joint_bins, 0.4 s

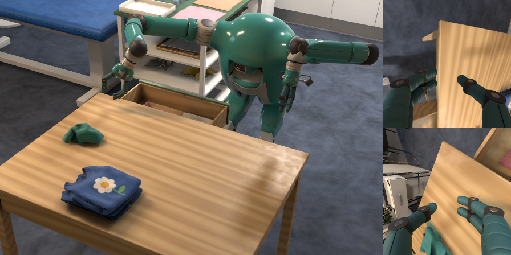R joints 117 85 -73 95 -112 94 92, 627 -426 849, 31 -44 -84, -48 69 -53, 36, tips 0 -27 146, 12 26 147, -12 26 147. L joints 146 100 -87 122 -84 83 54, 514 292 925, 42 0 -91, 91 -1 42, 35, tips 0 27 146, 12 -26 147, -12 -25 147. Torso joints 271. Base. Camera 2253 742 1978, -75 -36 -55, -45 89 2

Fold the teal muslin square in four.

128 129 128 129 128 128 128 72 128 128 128 128 128 128 128 128 128 128 129 128 129 128 128 128 71 128 128 128 128 128 128 128 128 128 128 151 108 128
